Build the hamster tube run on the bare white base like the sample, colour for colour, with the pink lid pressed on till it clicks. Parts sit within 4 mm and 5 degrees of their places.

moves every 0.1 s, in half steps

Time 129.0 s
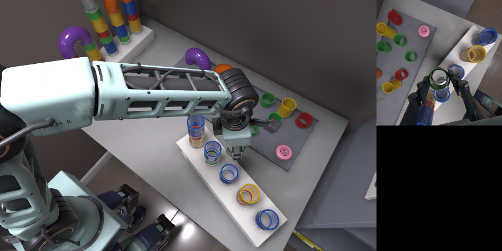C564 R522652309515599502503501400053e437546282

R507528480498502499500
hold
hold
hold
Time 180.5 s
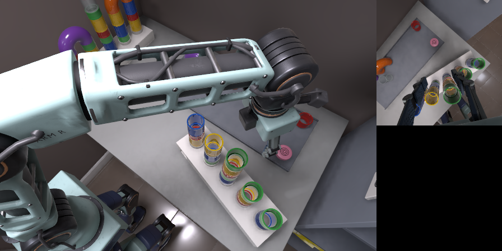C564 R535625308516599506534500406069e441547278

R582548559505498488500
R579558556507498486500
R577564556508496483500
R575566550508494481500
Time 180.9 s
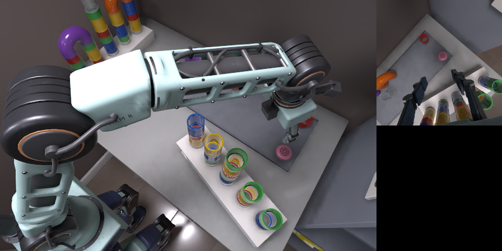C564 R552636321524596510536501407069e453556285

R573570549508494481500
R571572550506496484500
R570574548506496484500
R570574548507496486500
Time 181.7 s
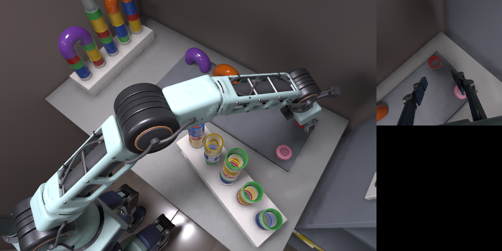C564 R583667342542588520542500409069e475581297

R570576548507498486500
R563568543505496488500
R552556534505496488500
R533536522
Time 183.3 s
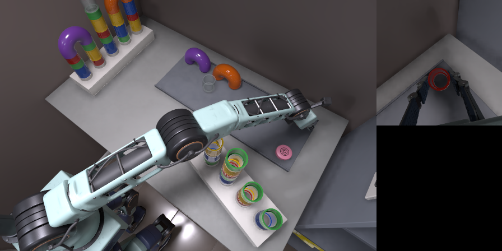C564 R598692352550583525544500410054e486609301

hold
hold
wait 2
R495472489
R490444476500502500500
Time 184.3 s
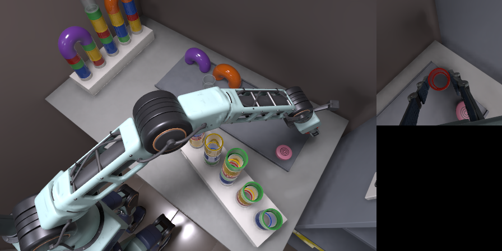C564 R593678340554582519533500406054e478589299

R468448417499530502500
R466448412499528502500
R466448412498528501500
R466448412500530500500
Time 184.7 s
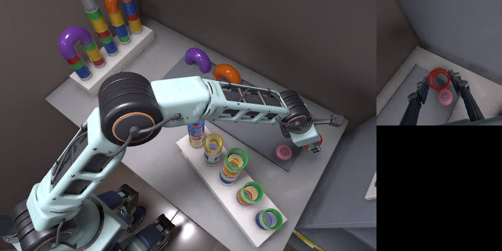C564 R585665319557582506510500400054e468574298

R465450414499532502500
R462450411499534502500
R462454417498534501500
R462458417498536501500
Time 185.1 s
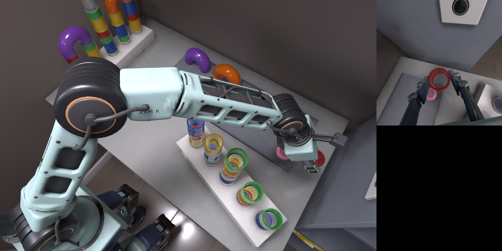C564 R576655300556582492485501401054e458564298

R460464419498536501500
R461468421498534501500
R454470419498522501500
R447474417498510501500
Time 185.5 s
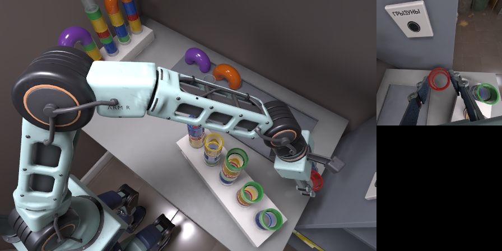C564 R568649285553582481466500406054e449559297

R438482415
R434494422501504502500
R440506437
R451512455
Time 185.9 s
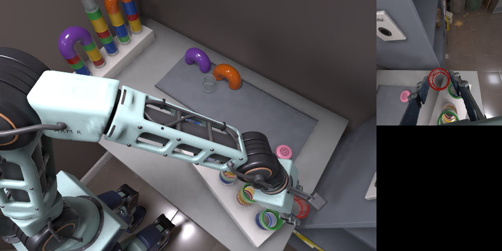C564 R554647267553583480464501407054e440550288

R471510477498502501500
R492504494
hold
R502500499
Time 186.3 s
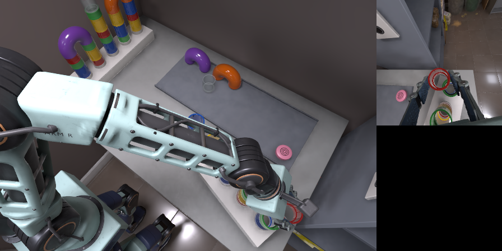C564 R551648266552583479463500407054e438549287

hold
hold
R484506494
R467512486
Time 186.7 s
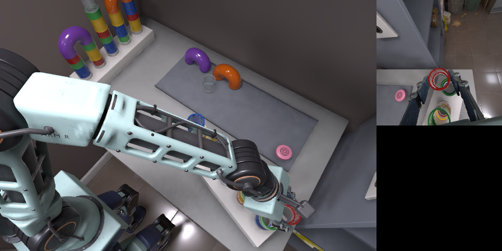C564 R549649264553582479463500407054e437548287

R462516483
R470518487
R482518494
R493514498
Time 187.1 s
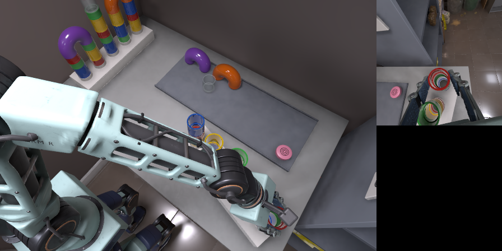C564 R544653262553582479463500407054e434547286

R499514498
R500516500
R501518502
R501518502
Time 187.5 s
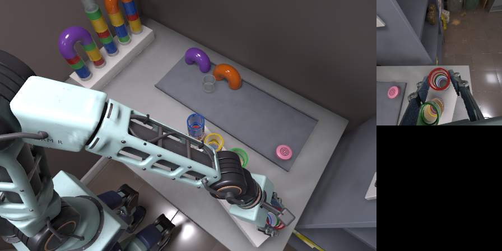C564 R544656262553582479463500407054e436548287

hold
hold
R498500501
hold
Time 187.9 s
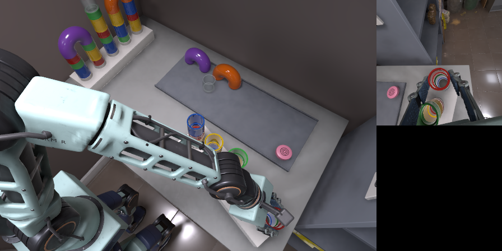C564 R544657262553582479463500407054e436548287

R500500500500500500516
hold
R500502500
hold
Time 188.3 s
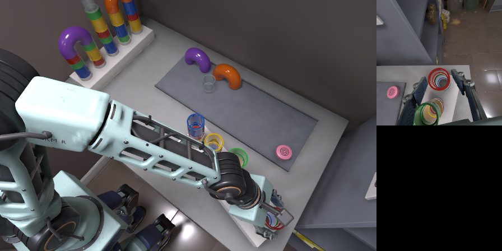C564 R544657262553582479463500407070e436548287

R500500500
hold
R498494501
R489470505
R483444513
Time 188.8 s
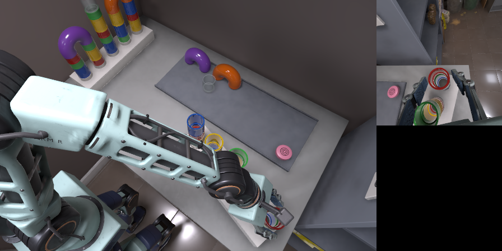C564 R543655263552583479463500407070e434547286

R505436534502502501500
R535446553507502504500
R558474570508502506500
R558496580510502506500
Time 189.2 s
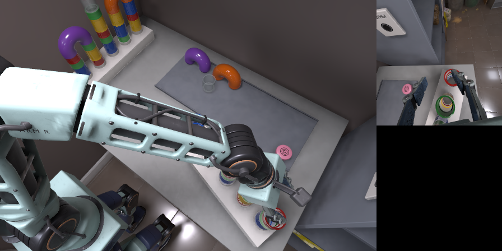C564 R548644273550585482462503408070e434547288

R535510594507502504500
R508514601507502502500e507524550
R485516609511502503500
R474518606516504506500
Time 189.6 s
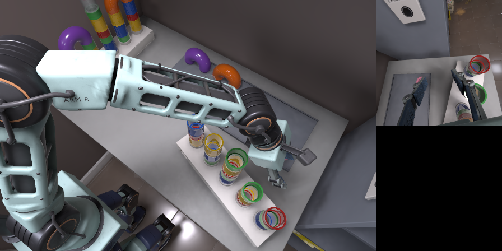C564 R551646295547587487460507409070e438553297

R467518602517504508500
R461518601516502506500
R458518598514502505500
R457518594512502505500
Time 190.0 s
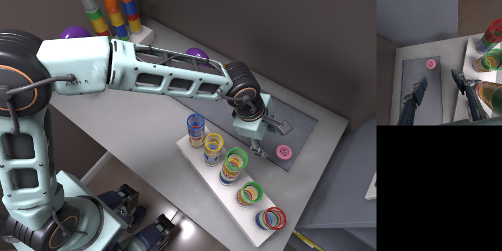C564 R543650317542591495457516411070e435554302

R456520599512502505500
R454520599512502505500
R453520597512502505500
R453520597510502506500
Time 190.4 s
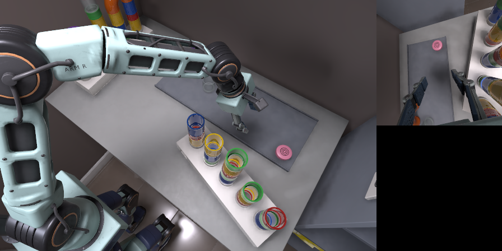C564 R533655338539592502455521413070e431556307

R456518599510502506500
R455518597512502505500
R454520599512502507500
R455520597512502505500
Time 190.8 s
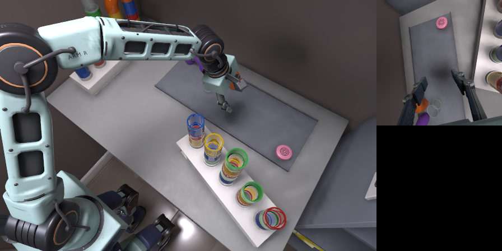C564 R525658357535593508452525416070e428560314

R456520599512502505500
R453518597512502505500
R453518597512502505500
R455518597512502505500
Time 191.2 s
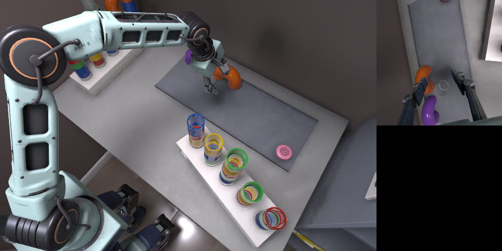C564 R515662378531594515449530419070e426566321

R455518597512502505500
R455518597512502505500
R454520599512502505500
R455520597512502505500
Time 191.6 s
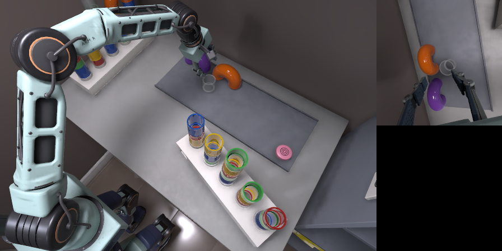C564 R503667402528594522446534423070e425574328

R455518597512502505500
R457516594512502505503
R460516585509502504503
R470514566509502502500
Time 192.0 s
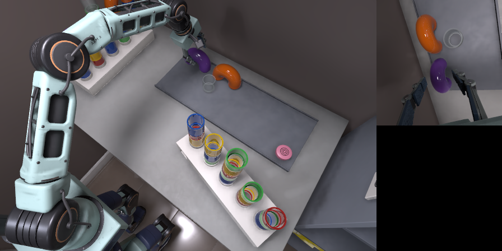C564 R494671422525593528443537426073e425584335

R484508535
hold
hold
hold
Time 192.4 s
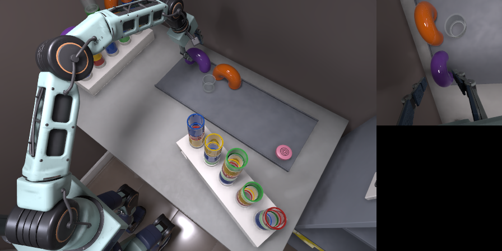C564 R492672427525592530443539428073e424586337

hold
R500500500
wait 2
R502516506501498502500
R503534512
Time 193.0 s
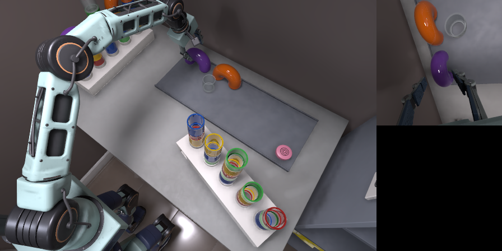C564 R492673427524592531443539427073e425587337

R508544514500498500500e507534517
R508542514
R509538512
R509530510502500499474
